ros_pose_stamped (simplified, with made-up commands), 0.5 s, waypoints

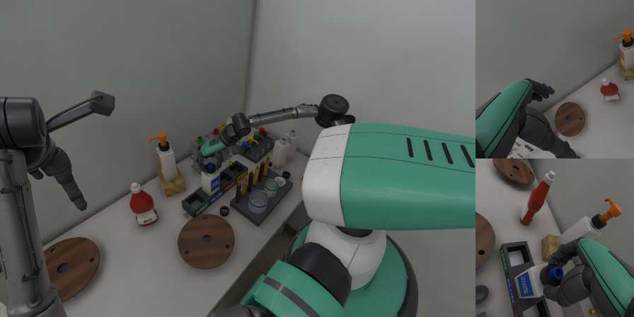R 539 -49 182, 0 0 -100, 72 69 0, 32, tips 14 23 124, 24 70 126, 6 70 125, -9 40 58, -21 40 53. L 481 352 472, 0 -1 -100, -100 0 0, 96, tips 15 12 123, 21 -106 124, 4 -106 125, -13 -107 122, -28 -104 102. Base. Camera 97 348 800, 45 -57 -69, -74 -67 7
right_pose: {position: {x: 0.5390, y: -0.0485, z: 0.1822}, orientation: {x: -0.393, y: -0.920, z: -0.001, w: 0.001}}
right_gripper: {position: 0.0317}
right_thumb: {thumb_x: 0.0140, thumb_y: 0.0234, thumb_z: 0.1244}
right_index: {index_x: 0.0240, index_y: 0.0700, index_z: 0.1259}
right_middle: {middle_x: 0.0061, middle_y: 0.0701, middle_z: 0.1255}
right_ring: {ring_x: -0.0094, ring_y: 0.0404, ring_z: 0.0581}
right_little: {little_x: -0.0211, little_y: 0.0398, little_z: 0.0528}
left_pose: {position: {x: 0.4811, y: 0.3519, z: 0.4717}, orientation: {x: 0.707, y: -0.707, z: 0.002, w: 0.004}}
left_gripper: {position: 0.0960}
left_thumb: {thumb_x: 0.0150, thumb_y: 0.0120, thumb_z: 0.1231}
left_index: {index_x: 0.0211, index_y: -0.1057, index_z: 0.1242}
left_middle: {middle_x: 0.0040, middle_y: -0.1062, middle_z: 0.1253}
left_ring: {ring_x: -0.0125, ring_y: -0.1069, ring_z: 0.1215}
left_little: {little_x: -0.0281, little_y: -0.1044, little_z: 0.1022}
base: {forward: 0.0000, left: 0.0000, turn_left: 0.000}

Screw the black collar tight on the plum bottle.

right_pose: {position: {x: 0.5383, y: -0.0461, z: 0.1817}, orientation: {x: -0.770, y: -0.638, z: 0.003, w: -0.002}}
right_gripper: {position: 0.0168}
right_thumb: {thumb_x: 0.0178, thumb_y: 0.0444, thumb_z: 0.1193}
right_index: {index_x: 0.0222, index_y: 0.0587, index_z: 0.1234}
right_middle: {middle_x: 0.0059, middle_y: 0.0592, middle_z: 0.1221}
right_ring: {ring_x: -0.0104, ring_y: 0.0416, ring_z: 0.0567}
right_little: {little_x: -0.0209, little_y: 0.0404, little_z: 0.0518}
left_pose: {position: {x: 0.4815, y: 0.3519, z: 0.4716}, orientation: {x: 0.707, y: -0.707, z: 0.002, w: 0.003}}
base: {forward: 0.0001, left: 0.0001, turn_left: 0.000}
